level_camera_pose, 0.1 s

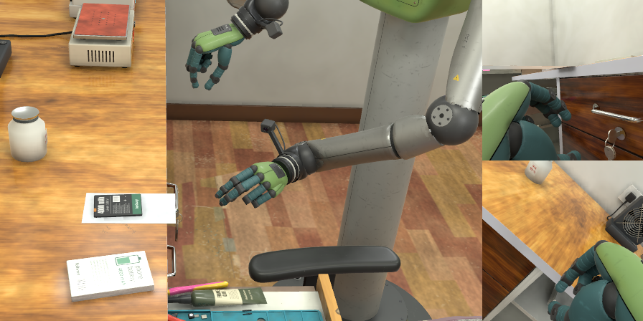R -34 639 1348, -20 98 -6, -94 -21 -27, 5, tips 15 33 124, 16 61 125, 6 44 75, -10 40 66, -22 39 60. L 27 784 1131, -78 50 -38, 7 67 74, 38, tips 15 -21 124, 24 -73 126, 6 -74 125, -10 -40 66, -22 -39 59. Camera 1515, 4 52 85, 100 -8 0
R491660587480598494406479473005t500500500i500500500m500500500r500500500l500500500 L507696533422550462507567574038t500500500i500500500m500500500r500500500l500500500

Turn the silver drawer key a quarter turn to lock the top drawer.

Rr501500500 L507696533422549462507567574040t500501500i500499500m500499500r500500499
